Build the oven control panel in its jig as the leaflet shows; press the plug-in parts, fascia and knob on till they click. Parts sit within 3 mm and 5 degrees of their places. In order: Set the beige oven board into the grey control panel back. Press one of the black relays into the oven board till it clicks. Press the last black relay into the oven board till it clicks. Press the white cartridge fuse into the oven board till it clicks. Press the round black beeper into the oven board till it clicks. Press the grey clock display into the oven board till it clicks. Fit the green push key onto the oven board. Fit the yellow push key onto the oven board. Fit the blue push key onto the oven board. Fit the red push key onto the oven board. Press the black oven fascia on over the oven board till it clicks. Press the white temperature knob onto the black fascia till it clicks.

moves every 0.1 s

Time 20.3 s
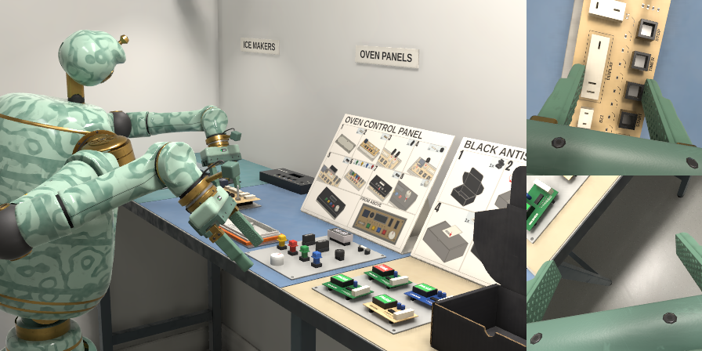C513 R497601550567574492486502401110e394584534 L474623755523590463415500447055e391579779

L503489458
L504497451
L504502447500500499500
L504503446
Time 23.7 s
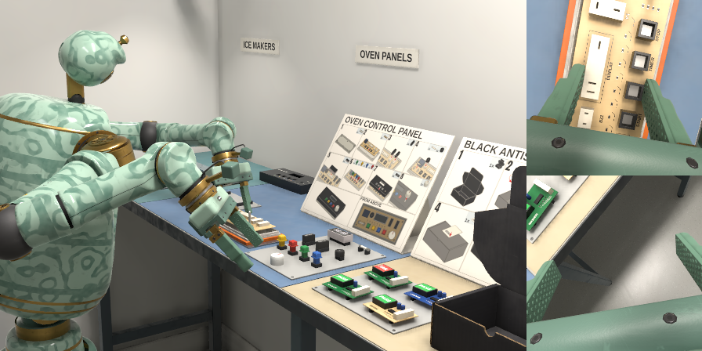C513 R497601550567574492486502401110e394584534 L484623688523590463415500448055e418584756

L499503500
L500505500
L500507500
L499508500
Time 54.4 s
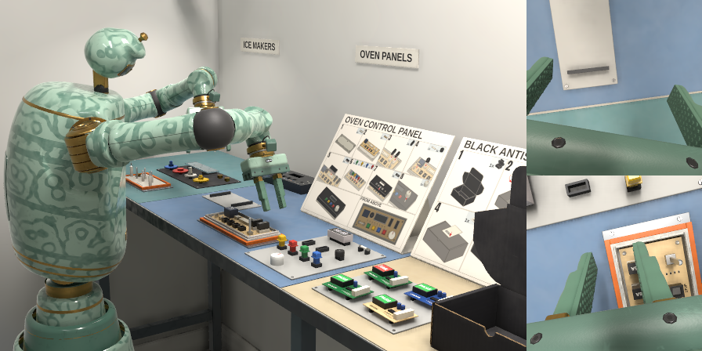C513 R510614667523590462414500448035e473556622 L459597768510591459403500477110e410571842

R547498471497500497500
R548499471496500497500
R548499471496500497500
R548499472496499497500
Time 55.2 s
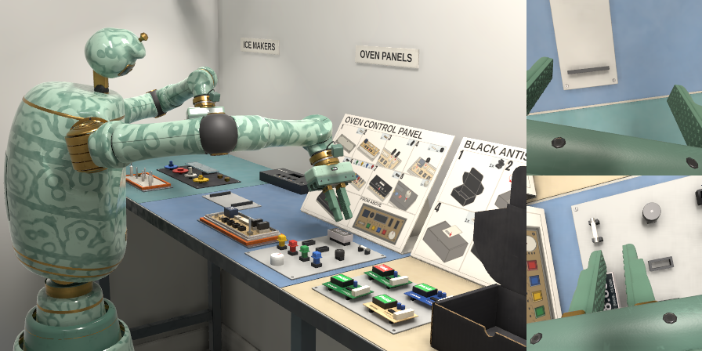C513 R550614643528584453414500449018e476559626 L459597768510591459403500477110e410571842

R539517477497499497500
R527522484
R513521493
R503514499
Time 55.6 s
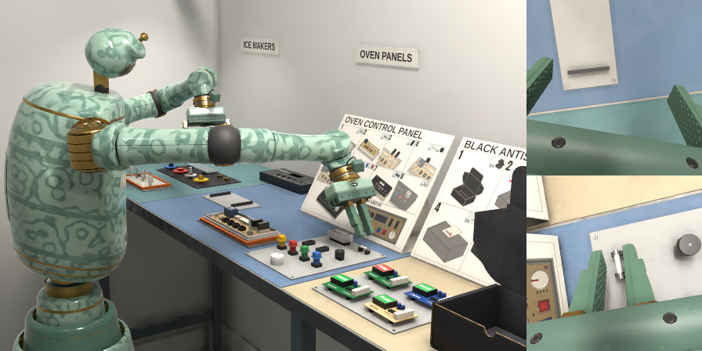C513 R559622637529582451415499448018e478567633 L459597768510591459403500477110e410571842

R500507501
R500501500500500499500
R500500500
hold
R499501501
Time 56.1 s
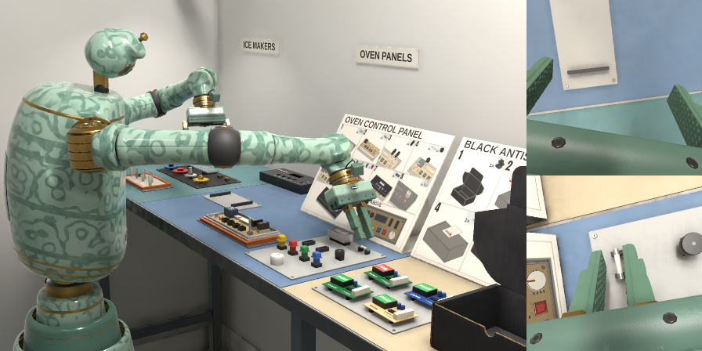C513 R559623637530582451415500448018e478568633 L459597768510591459403500477110e410571842

R499503500
R499507500
R500511499500501500500
R500512500
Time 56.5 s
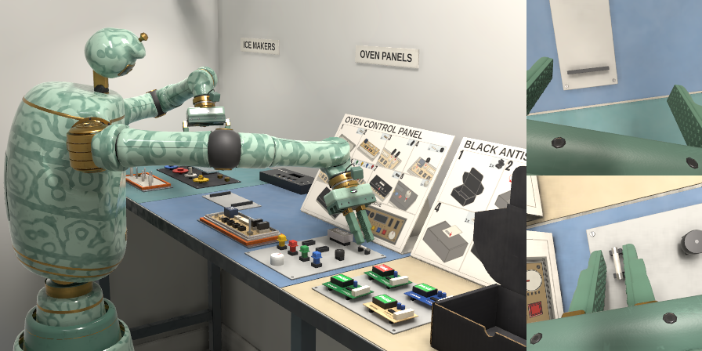C513 R559626637530582451414500448018e478569633 L459597768510591459403500477110e410571842

R500509500
R499504500
hold
R499500500
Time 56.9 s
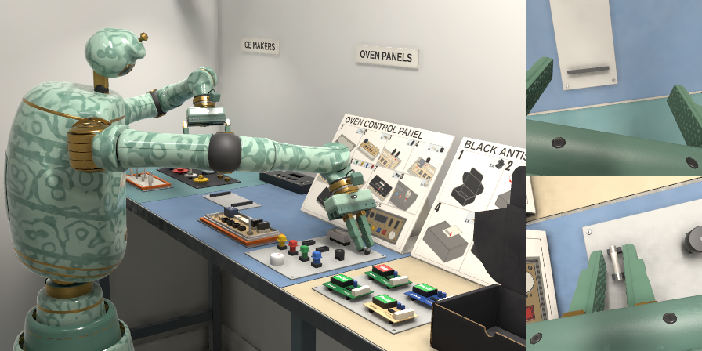C513 R559629637529582451414500449018e478571633 L459597768510591459403500477110e410571842

hold
R500500500500500500482
hold
hold
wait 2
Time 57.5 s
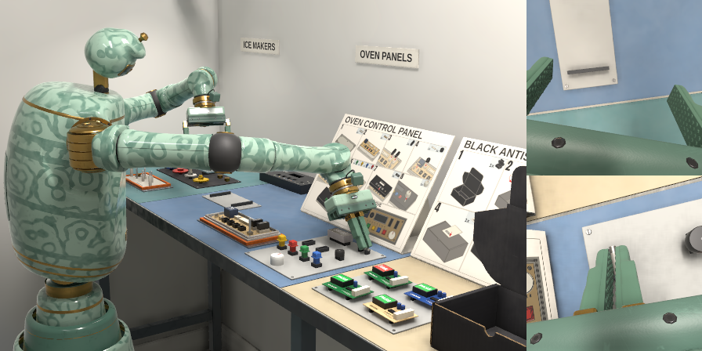C513 R559629637529582451414500449005e479571634 L459597768510591459403500477110e410571842

hold
R499492500
R498483500
R494469503
R487462508
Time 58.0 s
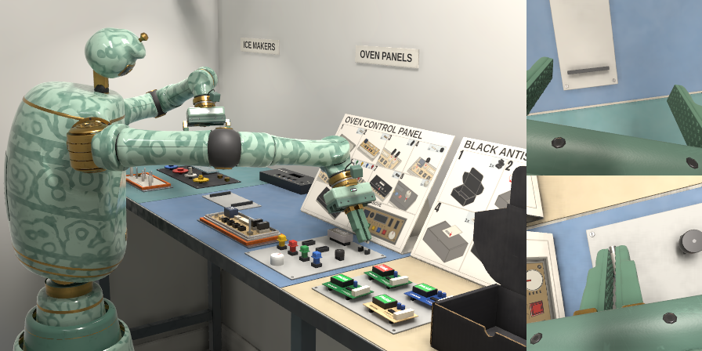C513 R558622637530582451414500448005e478567632 L459597768510591459403500477110e410571842

R473468517
R460482525
R454493530499500501500
R452498532e495482495
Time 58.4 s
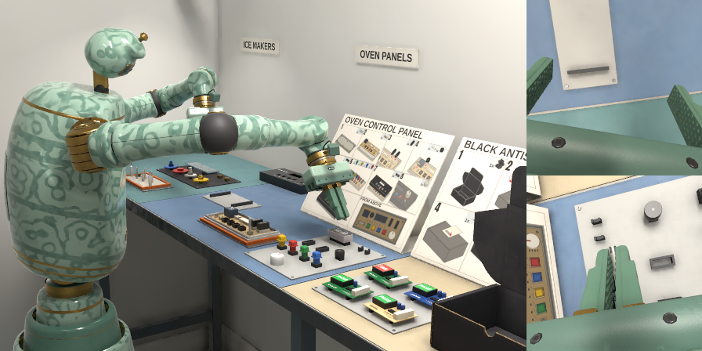C513 R544613647531582451415501448005e475558626 L459597768510591459403500477110e410571842

R451500532e497484500
R450500532e498488502
R451500532e500491507
R452500532
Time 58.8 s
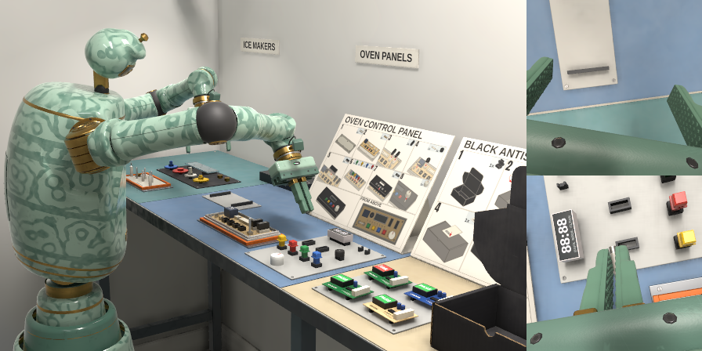C513 R525613661531582451415501448005e474553626 L459597768510591459403500477110e410571842

R452501532
R451501533
R452500532
R452500533e504494527
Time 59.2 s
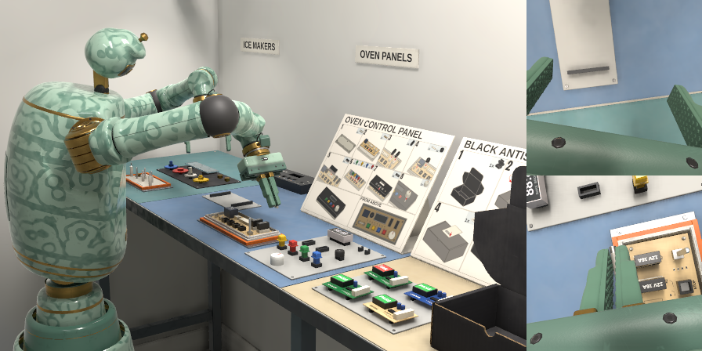C513 R506613674531582451415501448005e475550633 L459597768510591459403500477110e410571842

R451501533e503492533
R451500533
R451501532500500501500
R453504531
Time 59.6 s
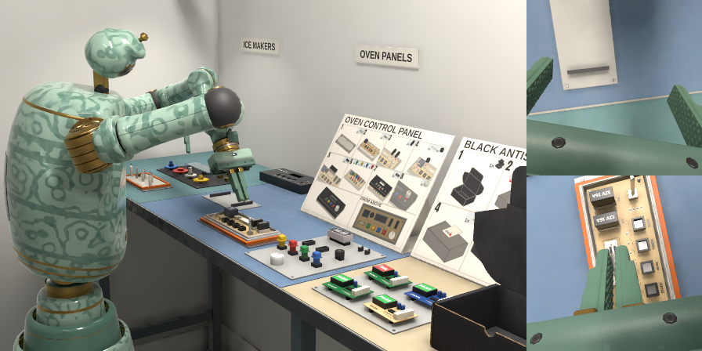C513 R486613688531582451415501448005e477548647 L459597768510591459403500477110e410571842

R458513529e501507540
R465521524e501512536
R478524514
R491520506
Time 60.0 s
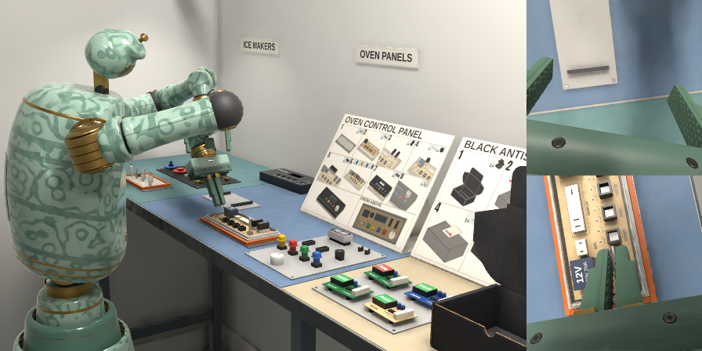C513 R472620698530582451415500448005e477552660 L459597768510591459403500477110e411572842

R498511501
R500504500
hold
hold
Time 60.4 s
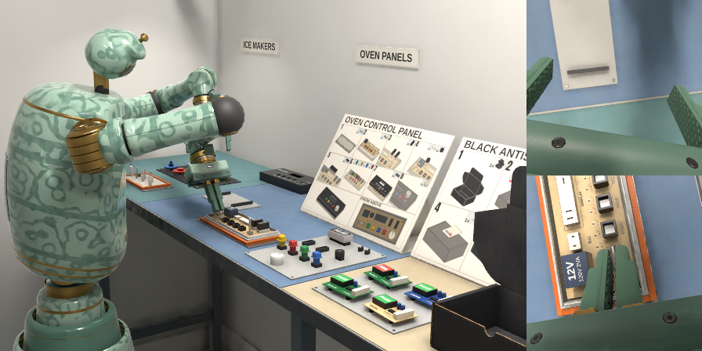C513 R472623698530582451415500448005e478555661 L459597768510591459403500477110e411572842

R500501500
R500503501
R500505501
R500506500
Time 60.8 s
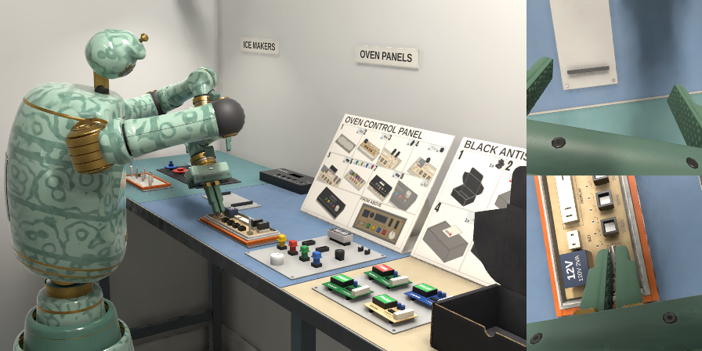C513 R472625699530582451415500448005e478556661 L459597768510591459403500477110e411572842

R500507499
R499509499
R500510500
R500512499
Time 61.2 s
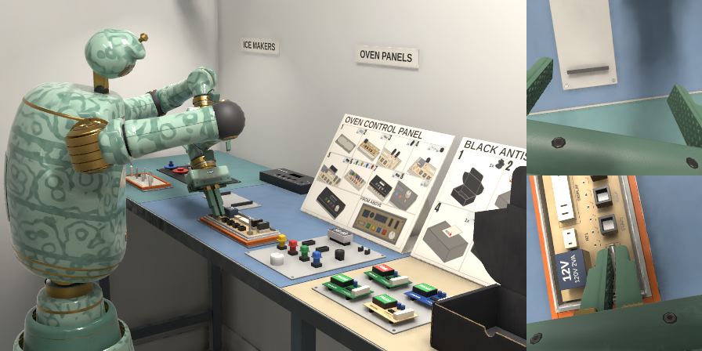C513 R473627698530581451414501448005e478557662 L459597768510591459403501477110e411572842

R500511499
hold
R500506499
R500501500
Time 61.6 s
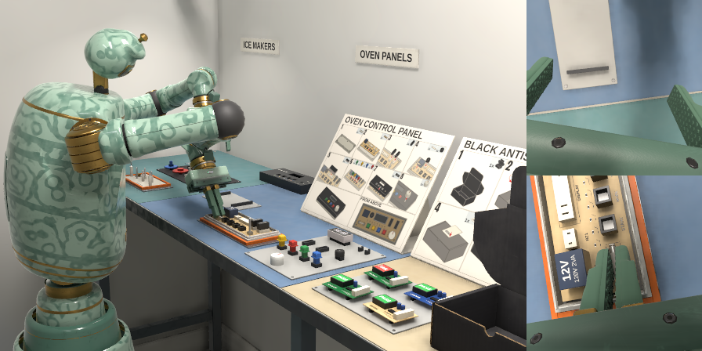C513 R472627698531581450414501448005e478557663 L459597768510591459403500477110e411572842

R499500500
R499500500501500501500
hold
hold
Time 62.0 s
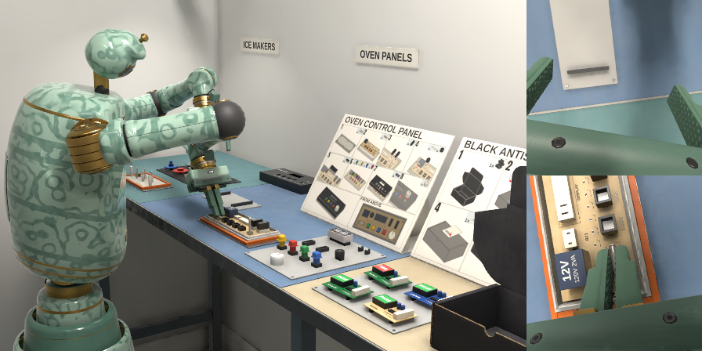C513 R472627699530582451414500448005e478557662 L459597768510591459403500477110e411572843

R500500500500500500510
R500500500500500500508
hold
hold
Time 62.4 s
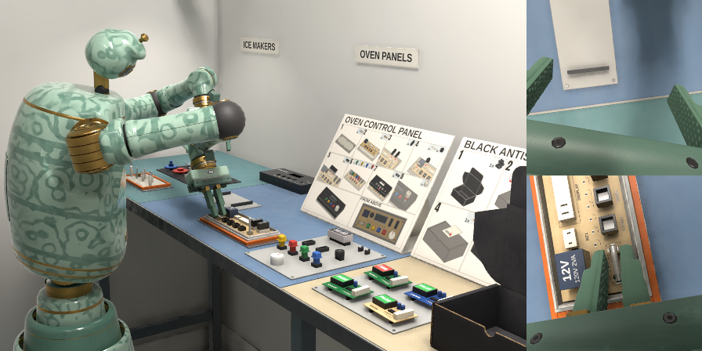C513 R473627699530582450414500448013e478557662 L459597768510591459403500477110e411572842

R499499499
R499493500
R500485499
R504474495
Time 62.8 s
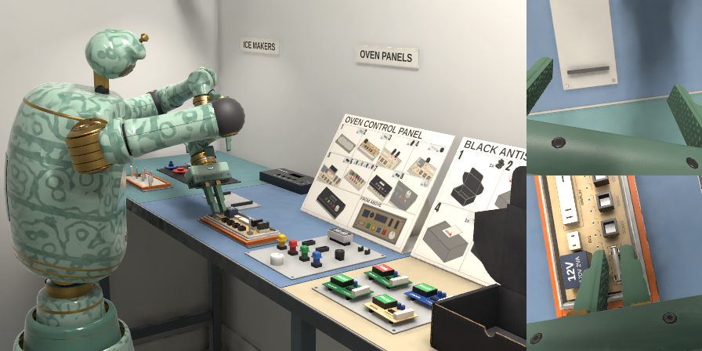C513 R473623698530582451415500448013e478555662 L459597768510591459403500477110e411572842

R510467489501500501500
R521472478502500501500
R531484469502500501520
R537494463502500501500
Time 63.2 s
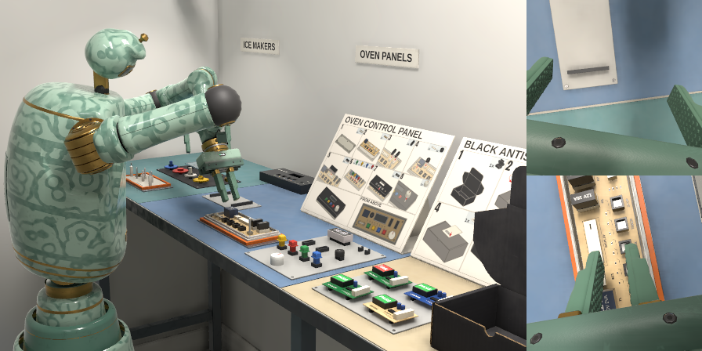C513 R483614688528584453415500448033e476547649 L459597768510591459403500477110e410572843

R538498462502500501500
R537499463502500501500
R537500463502500501500
R538500462502500501500
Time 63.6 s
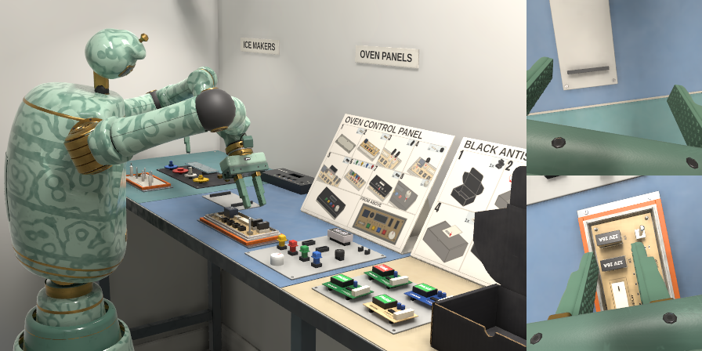C513 R498614672526586456414500448033e474547630 L459597768510591459403500477110e410572843

R538499462502500501500
R538499463502500501500
R538500463502500500500
R538500463502500500500
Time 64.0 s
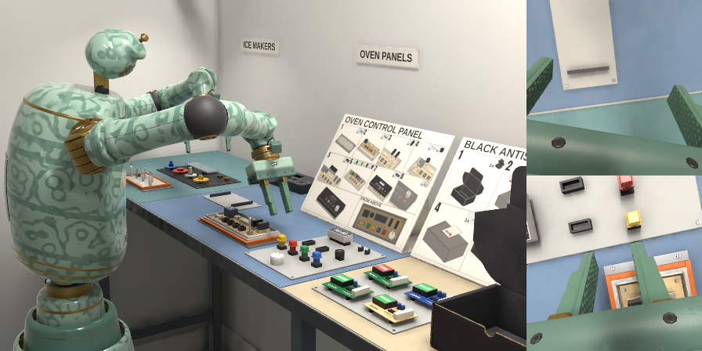C513 R514614656525588458414500448033e470549618 L459597768510591459403500477110e410572843

R538500463503500501500
R538500463
R538500463502500501500
R538500463502500500500
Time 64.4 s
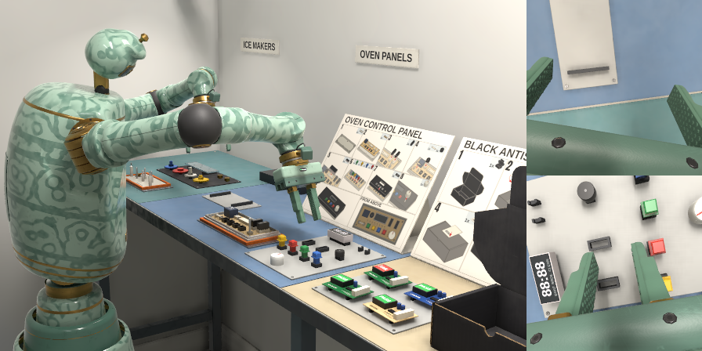C513 R529614640522590462414499448033e467552611 L459597768510591459403500477110e411572843

R537502464503500500500
R534509466
R530515472501500500500
R519517484
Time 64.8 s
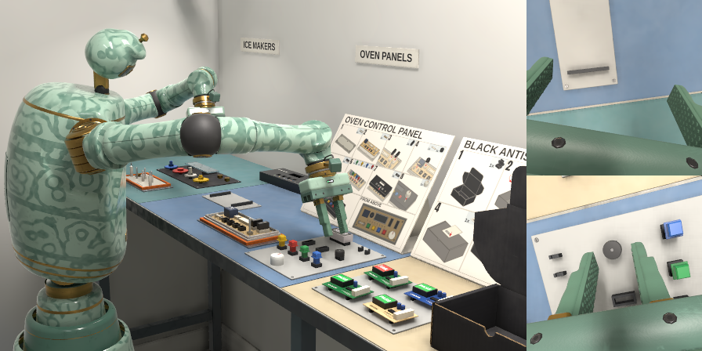C513 R542619627521591464414500449033e468557611 L459597768510591459403500477110e411572843

R508515494
R501509500
hold
hold
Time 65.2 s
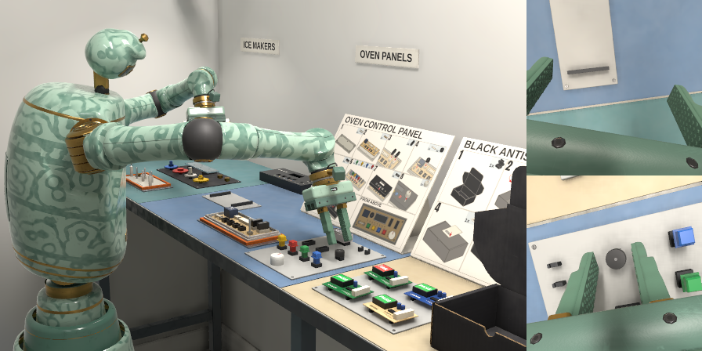C513 R543622626522591464414500449033e469560611 L459597768510591459403500477110e411572842

hold
R500503500
R500506500
R500511501
R500514501
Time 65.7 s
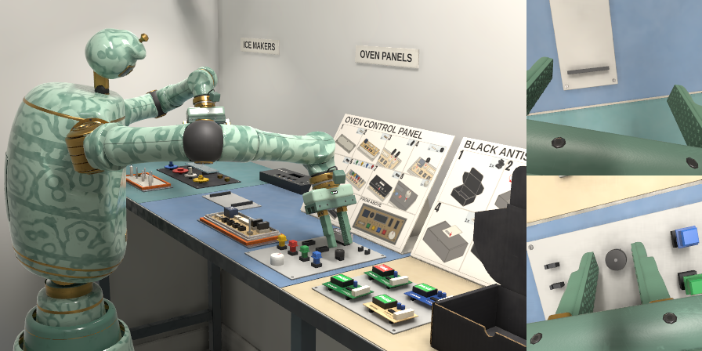C513 R543624626522591464414500448033e470561612 L459597768510591459403500477110e411572842

R499513501
R499508500
R500503500
hold
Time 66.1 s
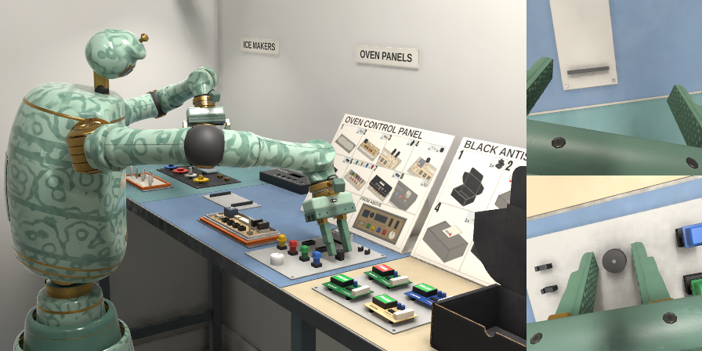C513 R543629626522591464414500448033e470563612 L459597768510591459403500477110e411572842

hold
R499499500501500500477
hold
hold
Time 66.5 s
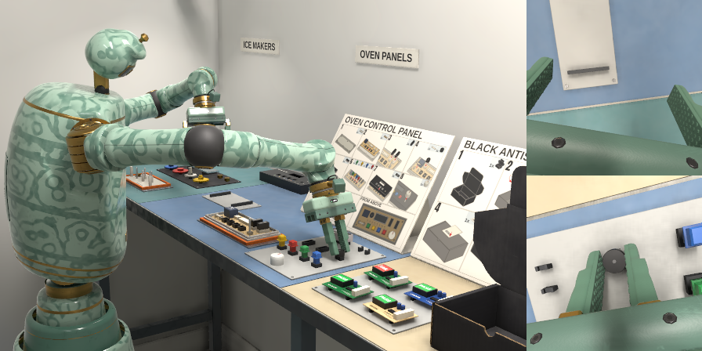C513 R543629627522591464414500448021e470563612 L459597768510591459403500477110e411572842

hold
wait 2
R499493500
R499483500
R497468502499500500500
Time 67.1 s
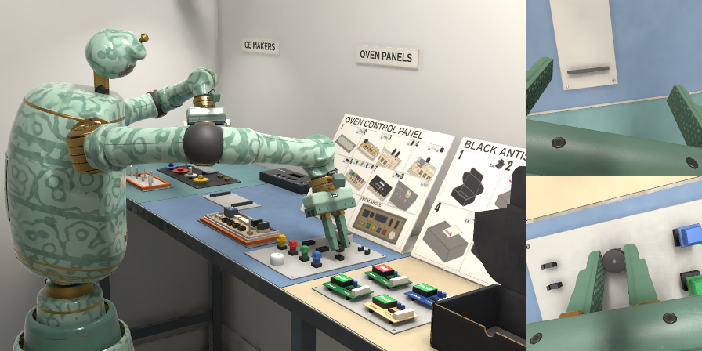C513 R543624627522591464414500448020e469562611 L459597768510591459403500477110e411572842

R493459507
R482465520
R471477533
R465489540
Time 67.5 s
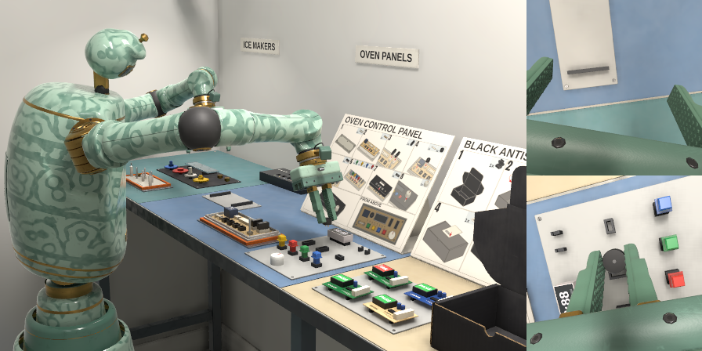C513 R535612637523590464414501448020e468554611 L459597768510591459403500477110e411572842

R463496543
R462500543
R461501544
R461501544
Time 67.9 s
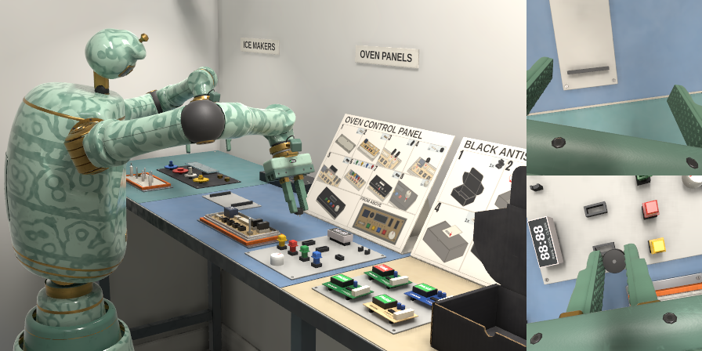C513 R520611655523590464414501448020e469551614 L459597768510591459403500477110e411572842

R462500544500500501500
R462501544
R462501544
R461501544
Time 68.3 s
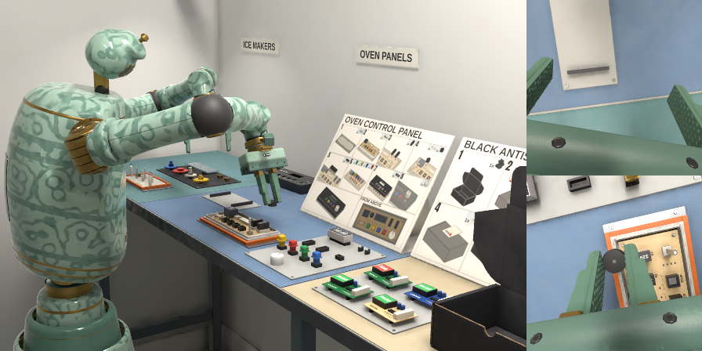C513 R505611673523590464414501448020e472549624 L459597768510591459403500477110e411572842

R461500544
R462501544500500501500
R463504543
R467514538
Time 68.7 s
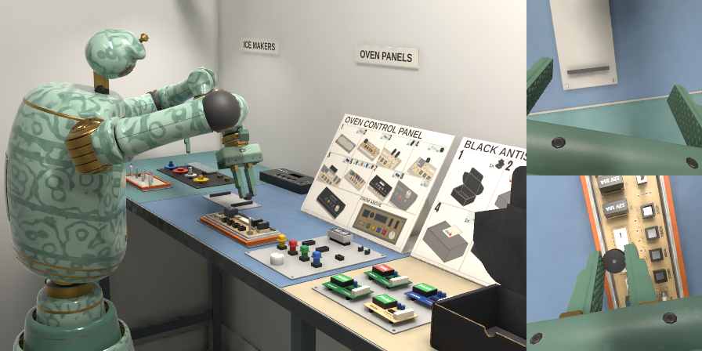C513 R490612691522590463414500448020e476549639 L459597768510591459403500477110e411572842

R474524530
R486525516
R494520506
R499511501
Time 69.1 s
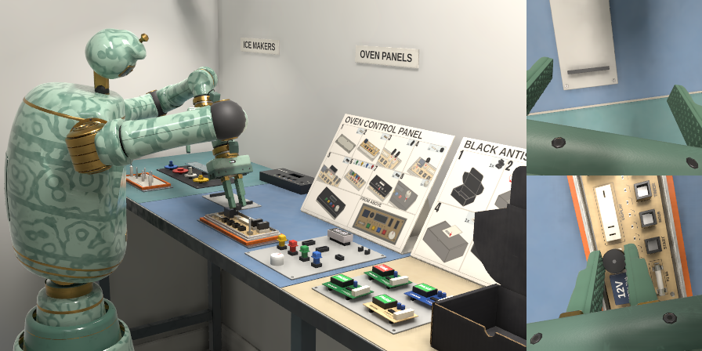C513 R485622697522590463414500448020e479555648 L459597768510591459403500477110e411572842

hold
hold
hold
R499501499
R499502498
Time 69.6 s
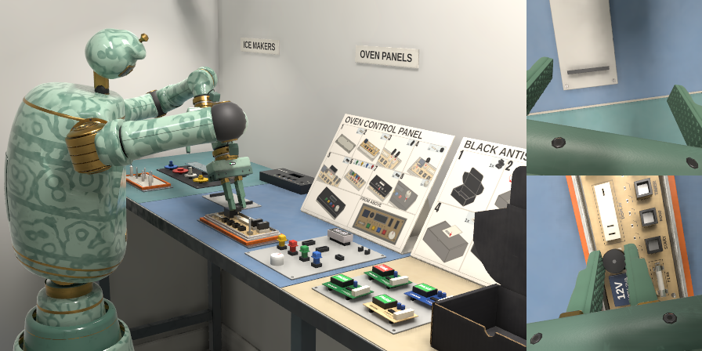C513 R485622697522591464414500448020e479556648 L459597768510591459403500477110e411572842

R499504498
R500506499
R500508500
R500509500
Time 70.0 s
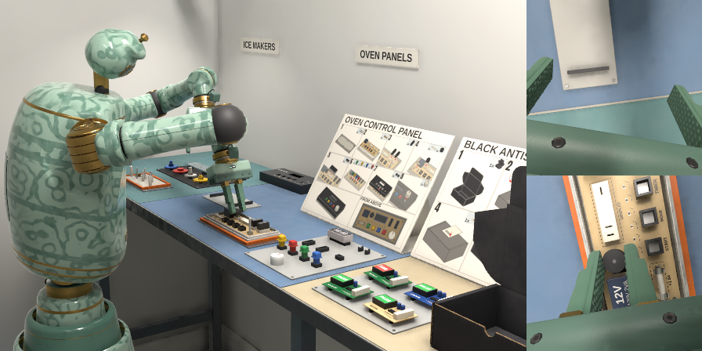C513 R485624697522590463414500449020e479558648 L459597768510591459403500477110e411572842

R500511500
R500515499
hold
hold
R500505499
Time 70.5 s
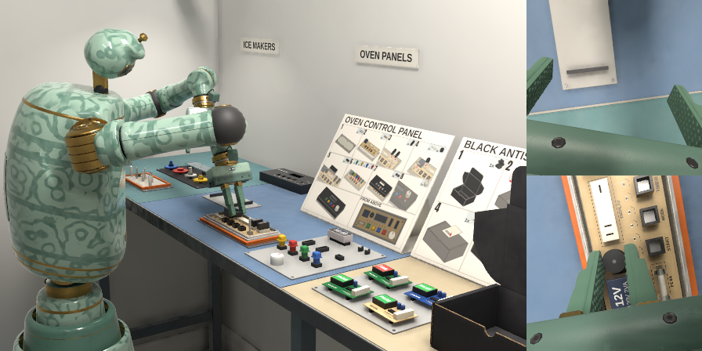C513 R485626697523590463414501449020e479559648 L459597768510591459403501477110e411572842

R499500499
R499499500
hold
hold
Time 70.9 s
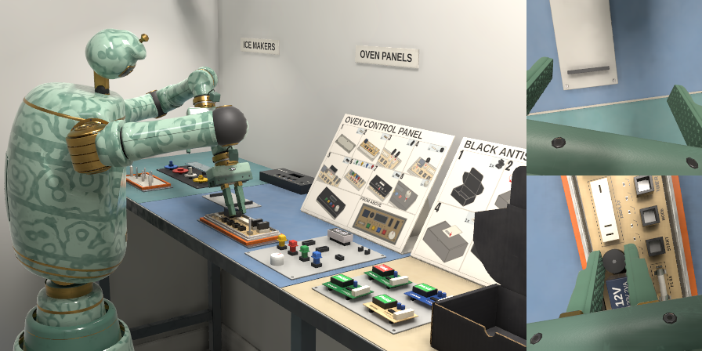C513 R485626697522590463414500448020e479558648 L459597768510591459403500477110e411572843

hold
R500499500501500501510
R500499500501500501508
R499500499500500500500
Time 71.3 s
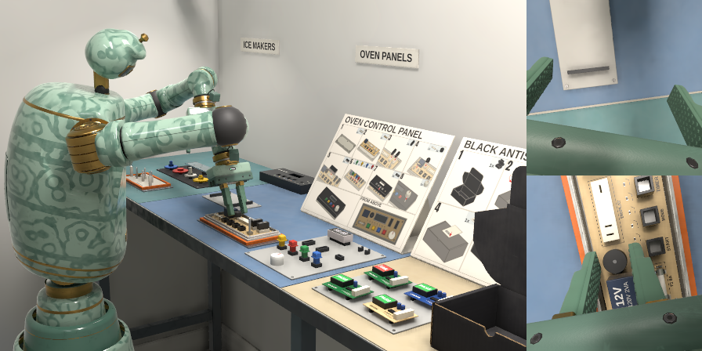C513 R485626697521591464414500448028e479559647 L459597768510591459403500477110e411572842

hold
R500498500
R500492500
R501485499
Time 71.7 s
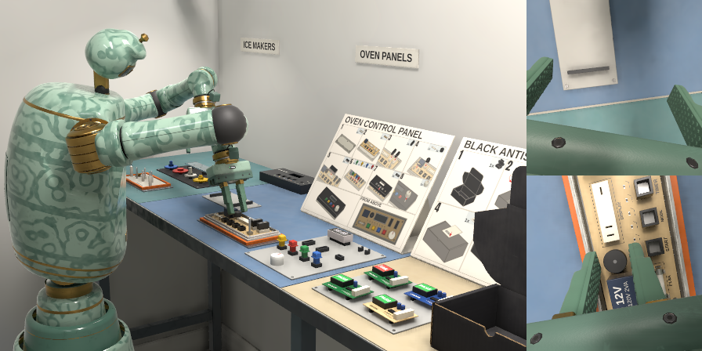C513 R485624697522591464414500448028e479558647 L459597768510591459403500477110e411572842

R509476494
R520471487
R533477478
R542489473500500500512
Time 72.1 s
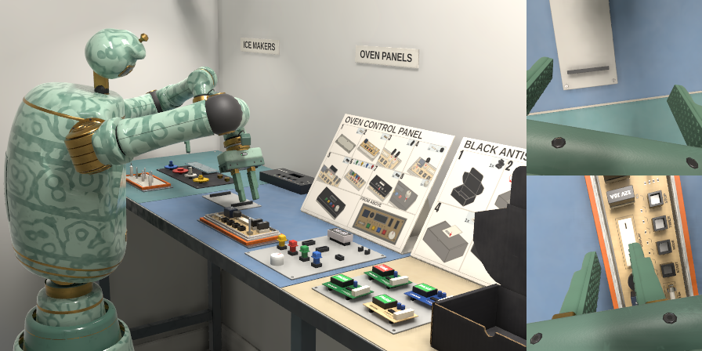C513 R495614690521591464414500448028e477551641 L459597768510591459403500477110e411572842

R547496470
R547499470
R547499470
R547500470
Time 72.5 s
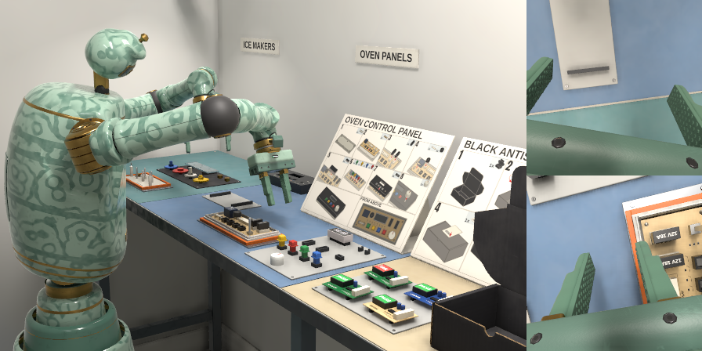C513 R514614678521591464414499449040e476551633 L459597768510591459403500477110e411572843

R548500470500500499500
R548500470
R548500470
R547502471500500499500
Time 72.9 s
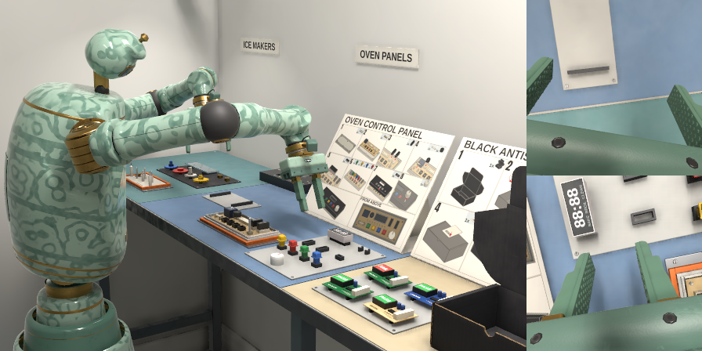C513 R534614665521591464414499449040e476553630 L459597768510591459403500477110e411572843

R544507473
R539512477
R525516485
R511516494
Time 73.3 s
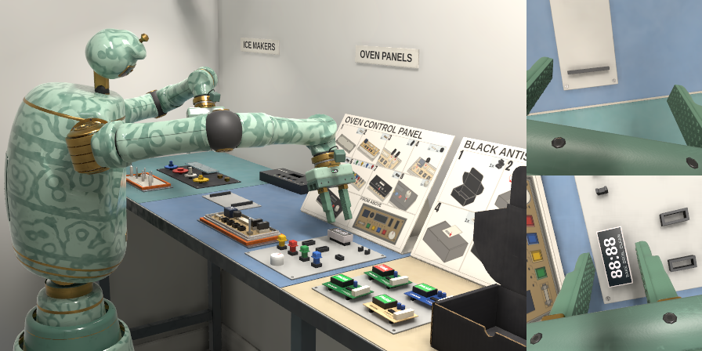C513 R547619656521591464414499449040e478559634 L459597768510591459403500477110e411572842

R502510499
hold
hold
hold
R500503500
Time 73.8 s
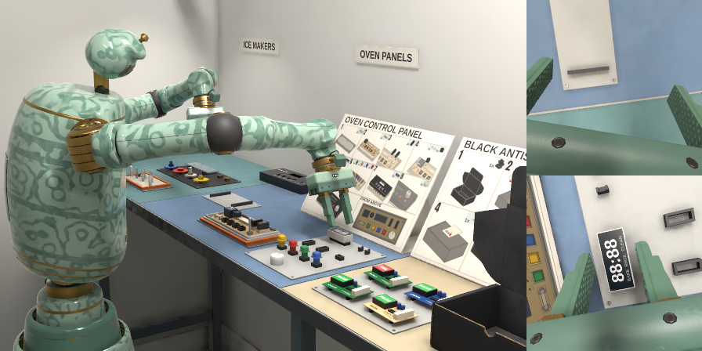C513 R547621656521591464414500449040e478560634 L459597768510591459403500477110e411572842

R500506500
R500511501
R500514501
R499513501
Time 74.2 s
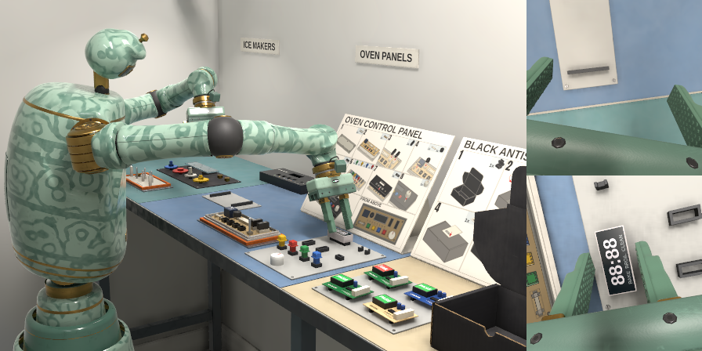C513 R547625656521591463414499449040e478563634 L459597768510591459403500477110e411572842

R499509500
R499504500
hold
hold
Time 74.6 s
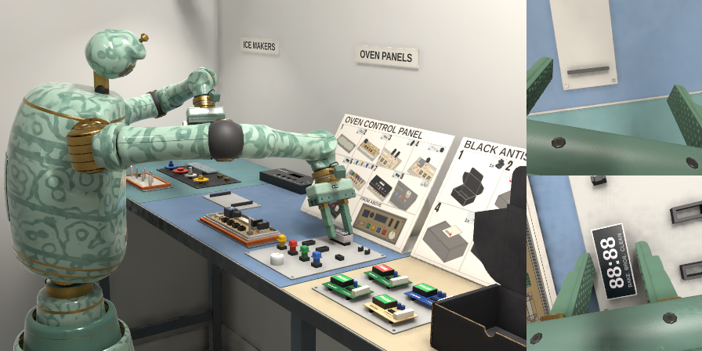C513 R547628656521591463414500449040e478564634 L459597768510591459403500477110e411572842

R500499500501500500477
hold
hold
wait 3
R499493500
